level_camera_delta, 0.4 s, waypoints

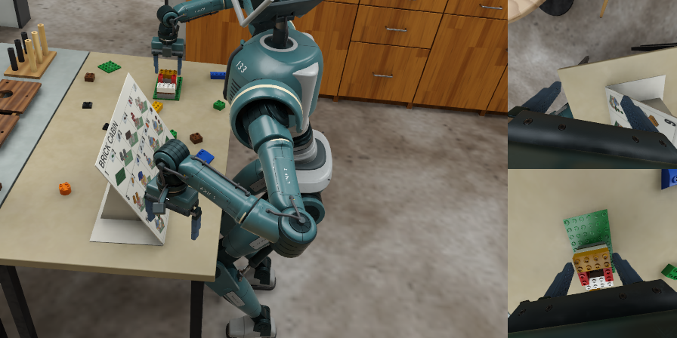R -224 963 1666, -1 100 0, 100 1 4, 71. L -107 903 843, 1 100 0, -90 1 43, 110. Base. Camera 1802, 6 64 76, 100 -10 0

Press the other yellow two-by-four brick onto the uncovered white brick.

R493460449500455500503 L500501500 B500500500
